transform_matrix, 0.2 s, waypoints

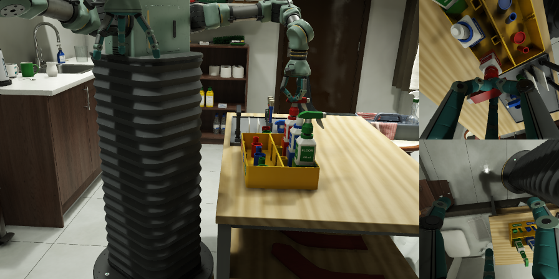R 339 -346 437, 0 0 -100, 0 100 0, 142, tips 0 -82 147, 71 41 147, -71 41 147. L 480 310 234, 1 1 -100, -80 -60 -1, 12, tips 0 11 142, 2 0 138, -28 -5 145. Base. Camera 1130 -933 525, -62 72 -31, 75 66 1
right matrix: -1.000 0.000 -0.002 0.339 0.000 1.000 0.002 -0.346 0.002 0.002 -1.000 0.437; gripper: 0.142; thumb: 0.000 -0.082 0.147; index: 0.071 0.041 0.147; middle: -0.071 0.041 0.147
left matrix: 0.604 -0.797 0.008 0.480 -0.797 -0.604 0.007 0.310 -0.001 -0.011 -1.000 0.234; gripper: 0.012; thumb: 0.000 0.011 0.142; index: 0.002 0.000 0.138; middle: -0.028 -0.005 0.145
base: 0.000 0.000 0.000

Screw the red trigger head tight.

right matrix: -1.000 0.000 -0.002 0.339 0.000 1.000 0.001 -0.345 0.002 0.001 -1.000 0.438
left matrix: 0.441 -0.897 0.005 0.474 -0.897 -0.441 -0.002 0.313 0.003 -0.003 -1.000 0.230; gripper: 0.011; thumb: 0.000 -0.007 0.129; index: -0.013 0.007 0.124; middle: 0.017 0.010 0.119
